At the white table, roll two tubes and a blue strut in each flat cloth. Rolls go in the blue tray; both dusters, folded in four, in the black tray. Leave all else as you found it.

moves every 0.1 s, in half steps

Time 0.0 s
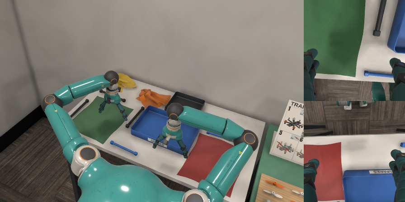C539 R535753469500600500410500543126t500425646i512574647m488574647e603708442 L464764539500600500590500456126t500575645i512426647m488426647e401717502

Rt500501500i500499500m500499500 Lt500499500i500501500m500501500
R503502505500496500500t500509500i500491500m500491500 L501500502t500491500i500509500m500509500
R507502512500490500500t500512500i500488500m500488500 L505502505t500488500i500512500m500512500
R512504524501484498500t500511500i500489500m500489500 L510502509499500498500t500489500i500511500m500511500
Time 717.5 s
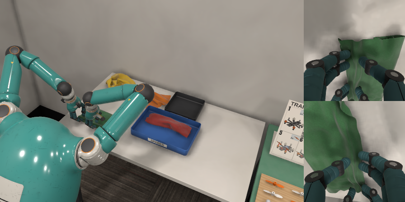C539 R437784543499596528444523420013t500484646i512515647m488515647e503699503 L417784554523596516550474583014t500516646i512485647m488485646e341697572

R500482500494500500500t500493500i500507500m500507500e498486493 L496474501493502504500
R501482502494500500500t500485500i500515500m500515500 L495472505495500505500m500496500
R503482503494500500500t500477500i500522500m500523500 L493472509496498505500
R504480507492500500500t500474500i500526500m500527500 L490470512496498505500
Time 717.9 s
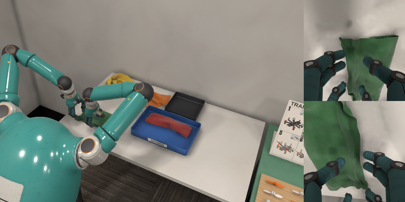C539 R437779543498597523444518419039t500471646i512527647m488527647e503697502 L416778555519597512551480584031t500525646i512476647m488476647e338695571

R507478512492500500500t500480499i500521499m500521499 L487470515496498505500
R508478517490500499500i500513499 L486470521496498505500
R511480520490498497500 L484472520496498505500
R512484522490498497500t500498500m500502500 L483472522496498505500e480506498
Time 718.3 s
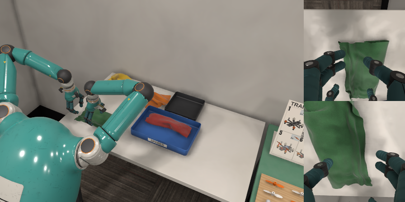C539 R439775546499599516445513418079t500451645i512547647m488547647e502697502 L413772559515598509550484585032t500525646i512476647m488476647e333694569

R512490522492500500500 L483472522498498506500e481510501
R511496520492500500500 L483474524498498506500
R511498520492500498500 L485476523498498506500
R510500522494500500500 L485476525500496506500
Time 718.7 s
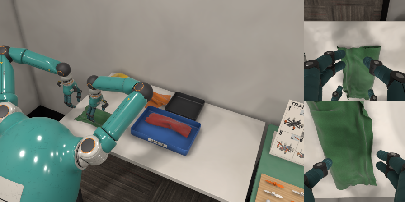C539 R441773549500599510445508417080t500450645i512548646m488548647e502698503 L409767563512599508550487586032t500525646i512476647m488476647e329695569

R511500520494500500500 L485478525
R511500520494500500500e494502507 L485480525499498504500
R510500522494500498500 L484482527498498506500
R511500520494500498500 L485482525
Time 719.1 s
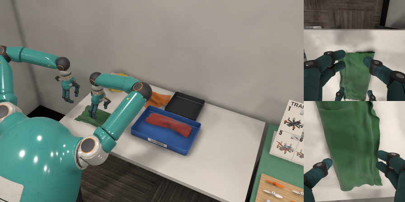C539 R444773554500600505445504417081t500450645i512548646m488548647e500699505 L406761569508599508548489587032t500525646i512476647m488476647e326695568

R512502518494500500500 L485484523501498504500
R510500517496500501500 L485486523501498504500
R510500517496500499500 L488490521499498504500
R508500515 L488492520
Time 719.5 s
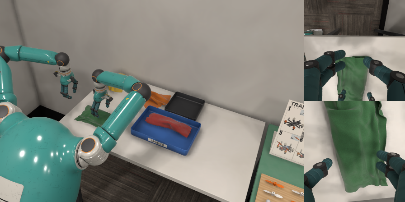C539 R446773558500600502445501416081t500450645i512548646m488548647e499701507 L403759574505600508548490587032t500525646i512476647m488476647e325695568

R507500512498500499500 L492494514499498502500
hold
hold
L500500500
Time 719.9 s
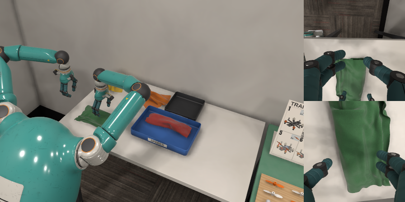C539 R447773560500600500445500416081t500450645i512548646m488548647e499702508 L402758576504600508547491588032t500525646i512476647m488476647e324696568

hold
R500502500t500503500i500498500m500499500
R499506502t500507500i500495500m500496500
R501512502500498500500t500502500i500499500m500499500
R501516502t500504500i500497500m500497500
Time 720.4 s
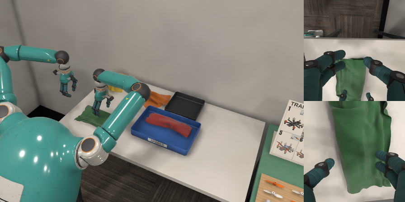C539 R447774560500600500446500416074t500455645i512545646m488546647e499702508 L402758576504600508547491588032t500525646i512476647m488476647e324695568

R501516502500496500500t500498500i500501500m500499500
R501518502m500499500
R501518502500498500500m500501500
R501520502500498500500e496504505
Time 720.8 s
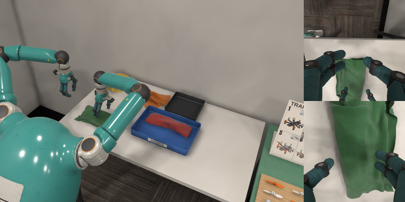C539 R447778560500600500447500415075t500453645i512545646m488545647e499705509 L402758576504600508547491588032t500525646i512476647m488476647e324695568

R499520502500498500500
R500520500500498500500
R500520500
R500518500
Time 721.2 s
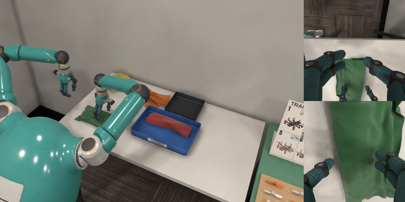C539 R447783561500600500449500414076t500453645i512546646m488546647e499706510 L402758576504600508547491588032t500525646i512476647m488476647e324695568

R500514500
R500514500
R500510500
hold
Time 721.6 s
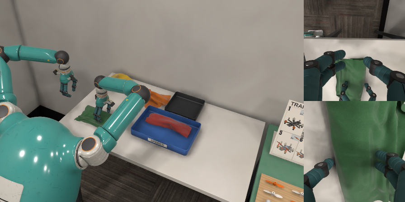C539 R447785561500600500449500414076t500453645i512546646m488546647e499708511 L402758576504600508547491588032t500525646i512476647m488476647e324695568

hold
R500500500t500504500i500496500m500497500
Rt500512500i500488500m500488500
Rt500512500i500488500
Rt500512500i500488500m500488500
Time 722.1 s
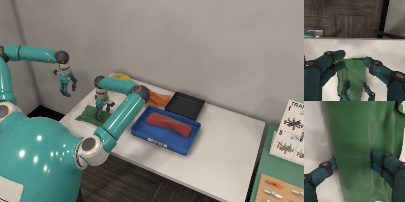C539 R447785561500600500449500414055t500463645i512536646m488536647e499708511 L402758576504600508547491588032t500525646i512476647m488476647e324695568

Rt500501500i500499500m500499500
Rt500505499i500496499m500496499
Rt500507499i500494499m500494499
hold
